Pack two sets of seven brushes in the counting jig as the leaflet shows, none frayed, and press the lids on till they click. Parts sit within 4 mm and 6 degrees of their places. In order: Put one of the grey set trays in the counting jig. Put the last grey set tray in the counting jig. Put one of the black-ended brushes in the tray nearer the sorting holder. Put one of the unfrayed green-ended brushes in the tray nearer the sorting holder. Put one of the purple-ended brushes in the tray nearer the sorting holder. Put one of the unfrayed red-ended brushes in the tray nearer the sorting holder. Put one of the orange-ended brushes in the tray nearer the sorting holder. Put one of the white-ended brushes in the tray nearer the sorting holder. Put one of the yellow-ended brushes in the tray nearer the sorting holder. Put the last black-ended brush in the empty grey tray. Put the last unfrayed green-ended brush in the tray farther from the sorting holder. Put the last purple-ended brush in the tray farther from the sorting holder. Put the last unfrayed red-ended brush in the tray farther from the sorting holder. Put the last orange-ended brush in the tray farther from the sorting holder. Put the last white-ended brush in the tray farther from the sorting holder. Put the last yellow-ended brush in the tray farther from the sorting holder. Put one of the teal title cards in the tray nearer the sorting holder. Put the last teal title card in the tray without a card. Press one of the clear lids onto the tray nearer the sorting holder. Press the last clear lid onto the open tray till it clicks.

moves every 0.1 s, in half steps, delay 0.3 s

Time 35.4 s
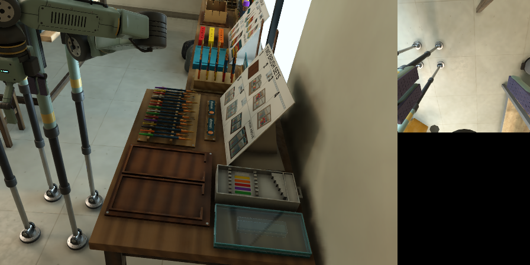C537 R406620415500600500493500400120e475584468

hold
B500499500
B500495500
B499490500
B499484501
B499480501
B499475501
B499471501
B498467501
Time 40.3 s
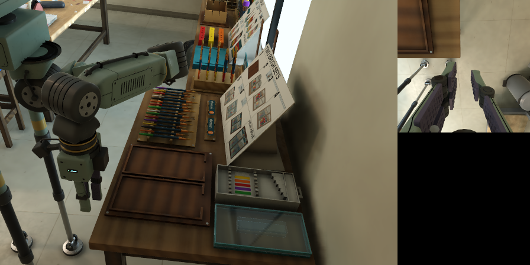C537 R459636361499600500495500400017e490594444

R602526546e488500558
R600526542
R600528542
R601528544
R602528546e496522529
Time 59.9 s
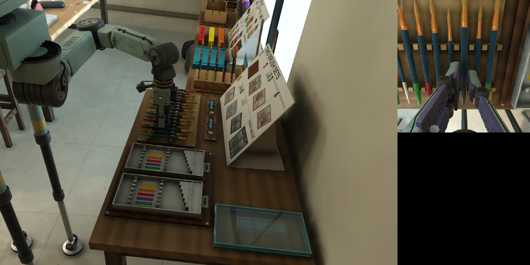C537 R485666475500600500495500400011e415617532

R502520499500498500500
R502522499
R501514502
hold
R500504500
hold
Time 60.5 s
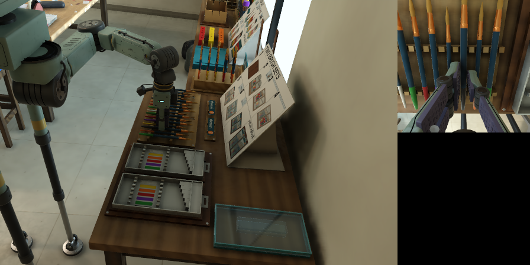C537 R485669475500600500496500400011e416618532

R500502500500500500489
hold
hold
hold
hold
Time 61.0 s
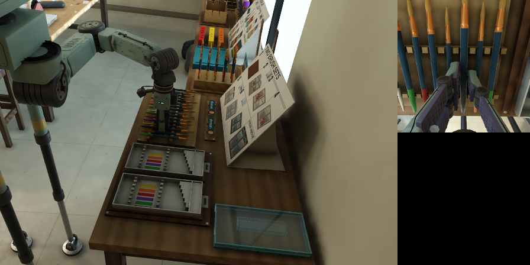C537 R485670475500600500496500400011e415619532

hold
hold
hold
R499490498
R499472498
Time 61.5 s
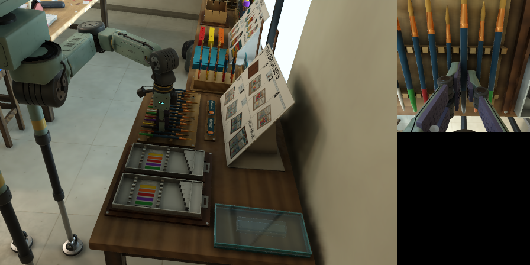C537 R485670476500600500496500400009e415619532

R500462489496500500500
R499464477490500502500e504488500
R498478451482500503500e513502499
R497490426475500501500e519524499
R495498410468500500500e520542496
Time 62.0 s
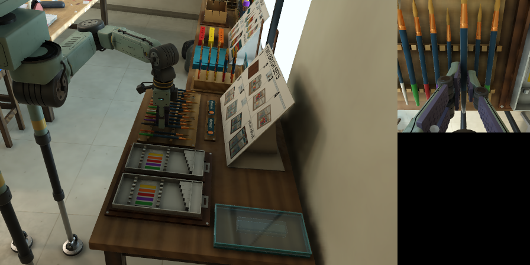C537 R485666475500600499496499400009e416617532

R494502403464502501500e524548495
R495502401462502502500e523552493
R495502401462500502500e524556490
R495500401462500502500e525558488
R493502406464500501500e521560488
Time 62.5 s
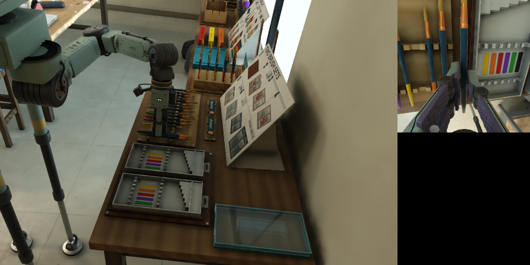C537 R484663456499597477496477403009e421623531

R496506418470500501500
R497512439477500501500
R498516462485500500500
R499518481491500499500
R500514494
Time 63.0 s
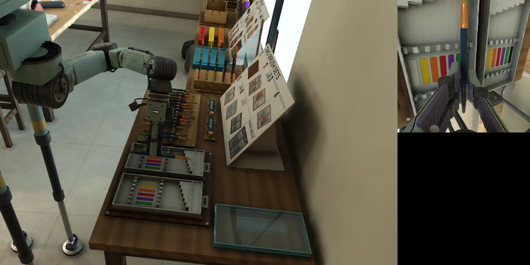C537 R482663432497586449496449414009e427637529

R500510500
hold
hold
hold
R500510500
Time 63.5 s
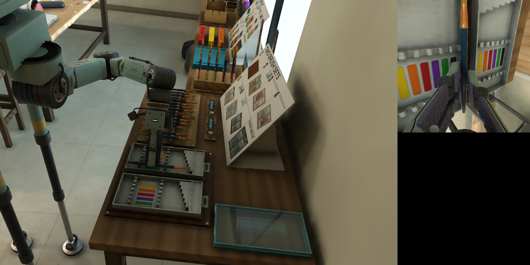C537 R482667427497582442496442418009e427643527

R500516500
R500516500
R500512500
hold
R498502501500500500510
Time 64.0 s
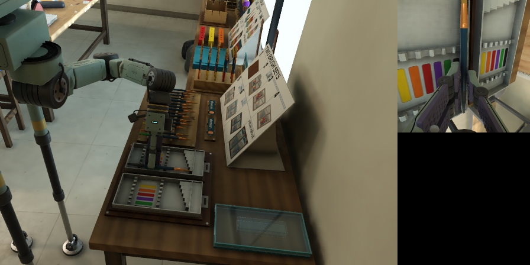C537 R482669427497582443496442418009e427644527

R498500501500500500505
hold
hold
hold
hold
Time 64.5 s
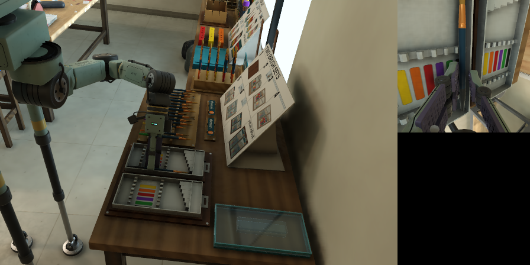C537 R482670427497582443496443418018e426645527

hold
hold
R501484508
R502468516500500500497
R501458519504500499500
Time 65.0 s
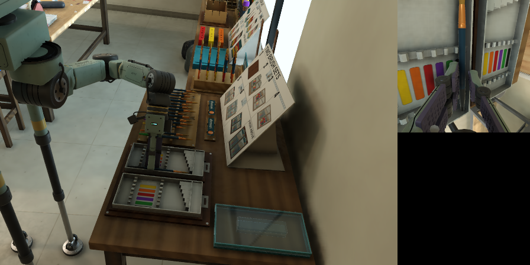C537 R482670427497582443496443418014e426645527

R501460519506500500500e507460506
R502476532515500500500e504450509
R505492550523500499500
R504500565532500498500
R505502573536500499500
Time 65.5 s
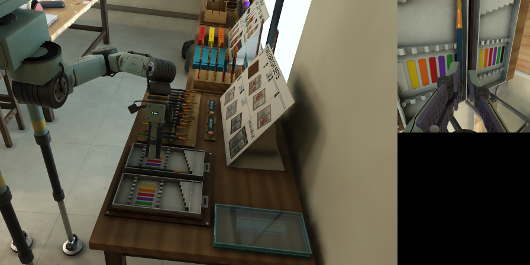C537 R482662431498584446496446416011e426640528

R504502576539500500500
R504500576538500498500e495436504
R504500576538500498500e491438504
R503502574538500498500e494444500
R504506559530500499500e496460500
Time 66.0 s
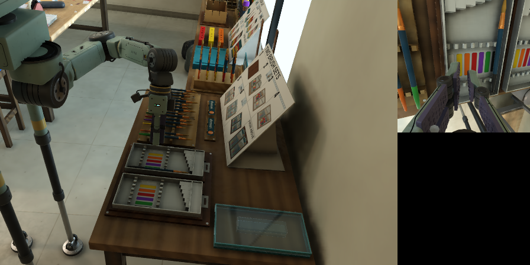C537 R483662448498596472495472404011e425626530

R502510544523500499500
R501516525514500499500
R500518511
R500514504
R501506502
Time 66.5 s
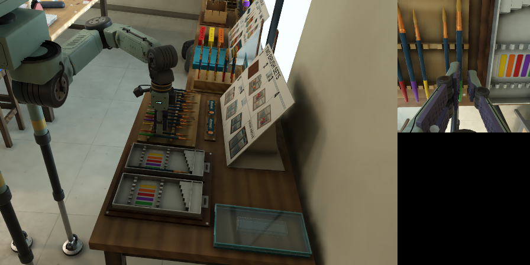C537 R484664464500600498495498400011e423614531

R500502500
hold
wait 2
R500510500501498502500
R502520499
R502522499
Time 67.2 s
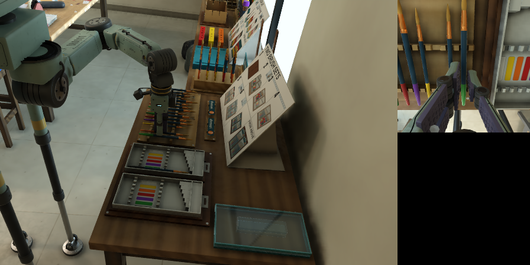C537 R484666465500600499495499400011e423615531

R500514500
R498508501
hold
hold
R502500499502500499489
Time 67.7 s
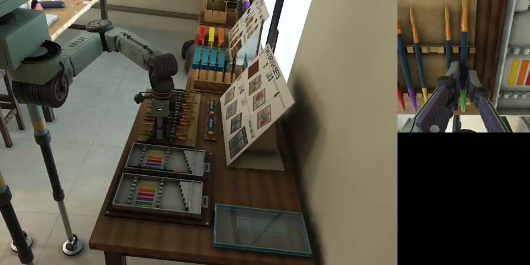C537 R484670465499600500496500400011e423617531

hold
R500500500500500500500
hold
hold
hold
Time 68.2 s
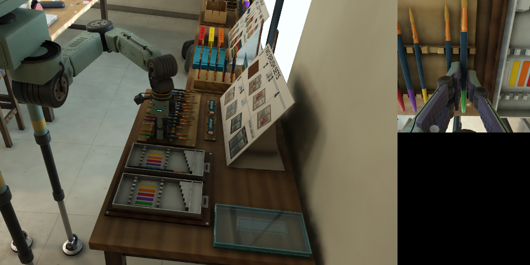C537 R484670465500600501496501400009e424617531

R500498500
R500484500
R501468497
R499462486494500500500
R498468467487500501500e504494500
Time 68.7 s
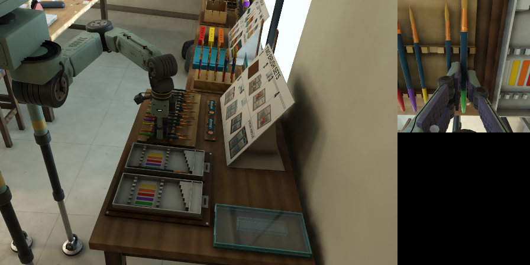C537 R484670465500600500496500400008e423617531

R497482443478500500500e512510497
R495494422470500501500e520530496
R495500412467502502500e525548497
R495502410464502501500e521550494
R495502410464500501500e520552492
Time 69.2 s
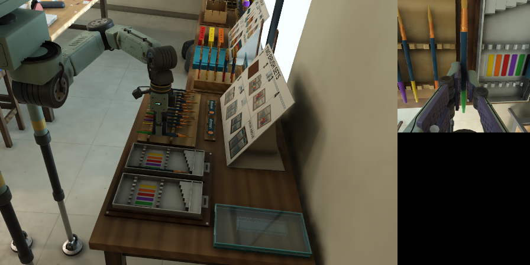C537 R484662456500599489496489401008e425615530

R494502419468500502500e519554493
R497512437475500501500e512550493
R498520458483500500500
R498520479
R499518492496500500500
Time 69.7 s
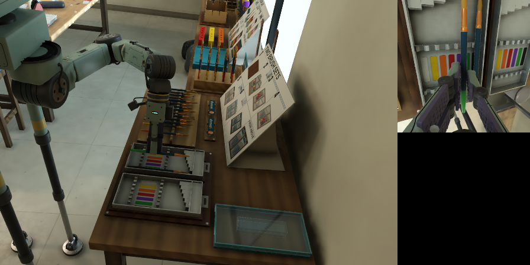C537 R482663434498592462496462408008e431627529

R500512500
R501506502
hold
R500502500
hold
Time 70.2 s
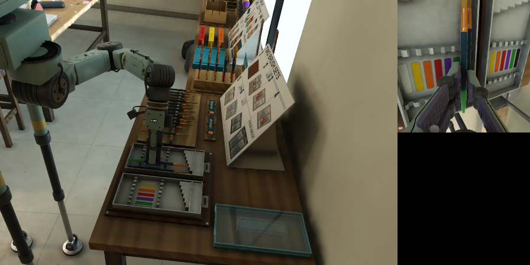C537 R482667430498590456496456410008e431634528

hold
R500508500
R500514500
R500516500
R500510500
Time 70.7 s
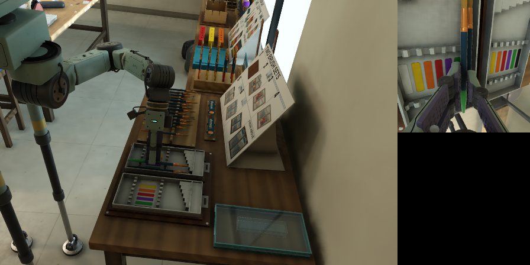C537 R482668430498590456496456410008e431634528

R500506500
R500502500500500500510
R500502500500500500506
hold
hold
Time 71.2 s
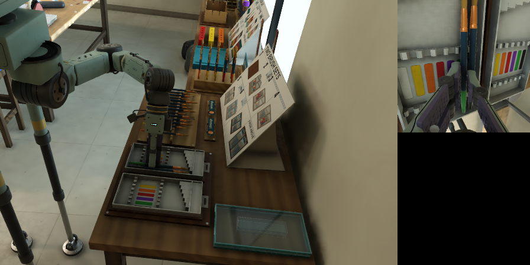C537 R482671430498590456496456410008e431636528

hold
hold
R501498502
R500482506
R501466513502500499497
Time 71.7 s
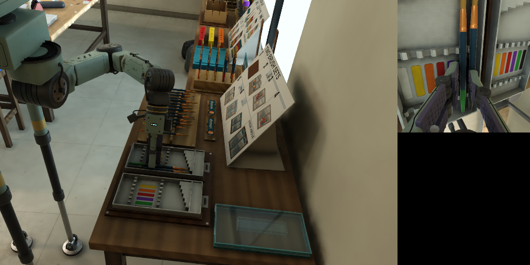C537 R482671430498590456496456410014e430636528

R500458517
R501462525503500501500
R505476550504500500500
R505492578509500501500e454484514
R505498599511500500500e439484515
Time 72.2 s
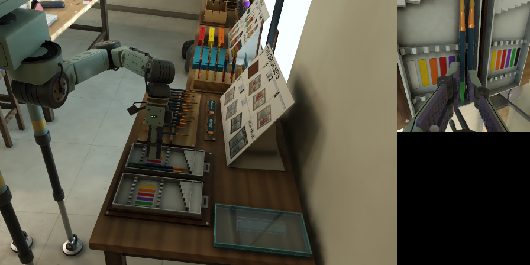C537 R482664433498590457496457410011e430633528

R505500610513500499500
R506500614514500499500
R506502614515500500500
R506502614515500500500e453484506
R506502614514500499500e455484505
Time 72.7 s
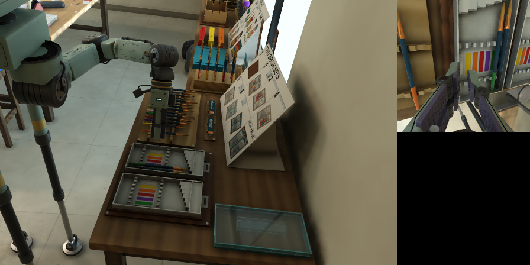C537 R483662455499593464496464407011e418630531

R505500612514500499500e460484503
R506500614515500500500e462464502
R506500614515500500500e465448503
R504502614515500500500e472458500
R506500614514500499500e480478499
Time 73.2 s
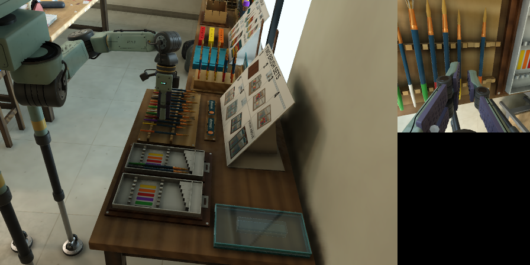C537 R485662485499597475496475403011e406627533

R505500612514500499500e487484499
R505500612514500499500e491488499
R507500611514500499500e496488500
R508500613514500499500e502484499
R506502609514500499500
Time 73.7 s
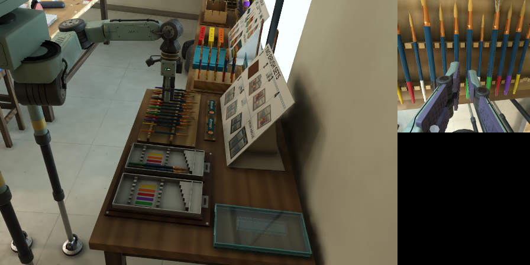C537 R486662514499599487496487401011e399619533

R506504592514500499500
R504510571511500500500
R504516543506500500500
R503520518504500499500
R501516504
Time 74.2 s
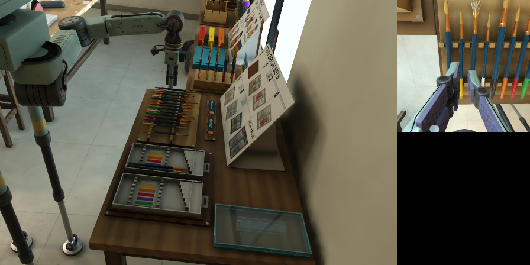C537 R487663541500600498495498400011e399617533

hold
R502502499
hold
hold
hold
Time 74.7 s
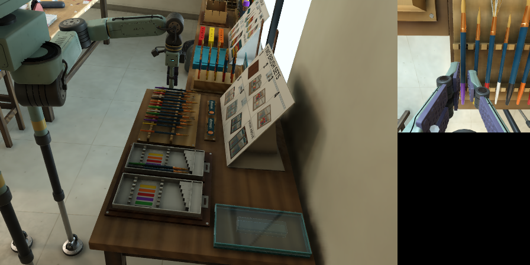C537 R488666545500600500495500400011e399618533

R501510502e500496500
R503520501
R503522501
R503516501
R500508500
R500504500
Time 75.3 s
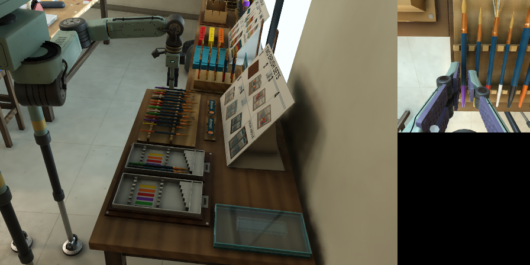C537 R488668545500600500495500400011e399618533

hold
hold
R500500500500500500489
hold
hold
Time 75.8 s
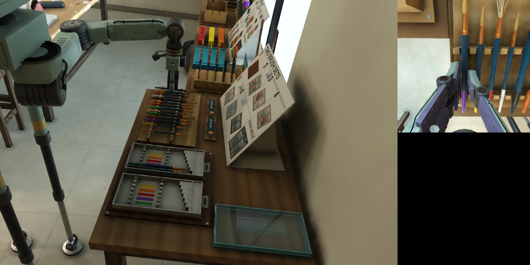C537 R488670545500600500495500400011e399620533

hold
hold
hold
R499496498
R499480498
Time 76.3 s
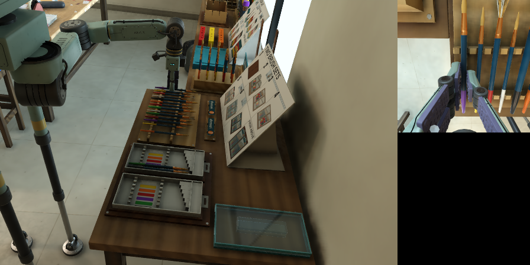C537 R488670545500600500495500400008e399620533

R500462494
R499460475498500501500
R497470449494500500500
R496486418490500502500e496496500
R495496394487500501500e496500500
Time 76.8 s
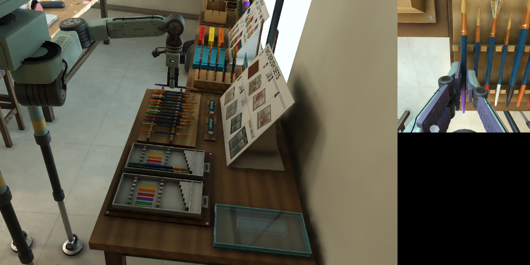C537 R488665544500600500496500400007e399618533

R495500384486500501500e498510501
R494500382483500500500e504514500
R494500380483500500500
R494502380484500502500
R496500379484500502500e520516503
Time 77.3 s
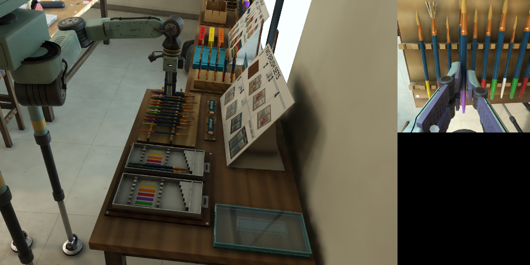C537 R487662520500600491495491401007e398618533

R494502380484500502500e522510502
R494500382485500500500e523512499
R494500382485500500500e530514501
R494500382483500500500e538518498
R494502382484500502500e546516497
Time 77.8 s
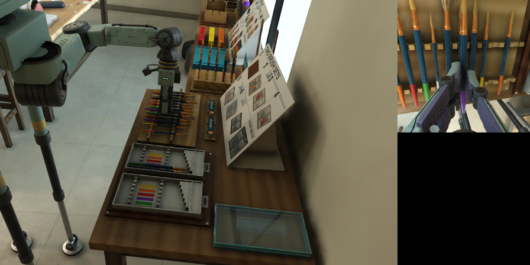C537 R485663490499598479496479402007e402621533

R496498379483500500500e548514496
R494502380485500500500e552514495
R494500382485500500500e558514490
R495500388486500501500e560512489
R496506403486500501500e552514490
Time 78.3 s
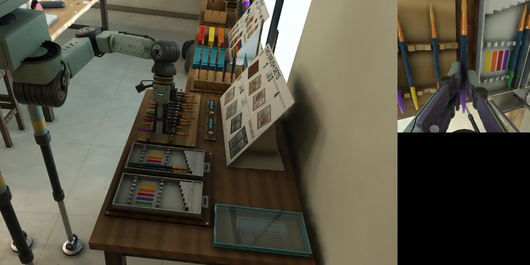C537 R484663459498594466496466406007e412624533

R497514426489500500500
R498522458
R502522482
R501516497
R500508500
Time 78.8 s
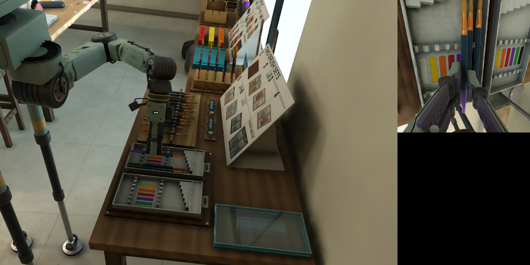C537 R482665435498590457496457410007e427627530

R500504500
hold
hold
hold
R500508500
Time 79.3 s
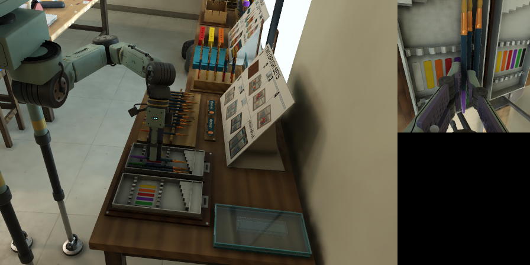C537 R482668434498590457496457410007e428629529

R500516500
R500516500
R501510502
hold
R500504500498500501510
R500502500498500501505
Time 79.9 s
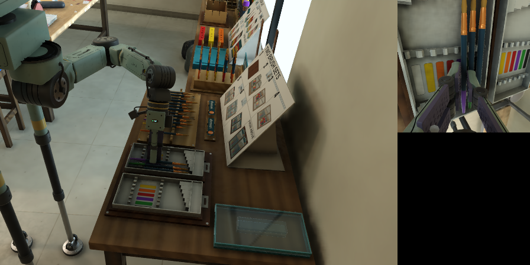C537 R482670434498590457496457410007e427630529

R500500500500500500500
hold
hold
hold
R500482506
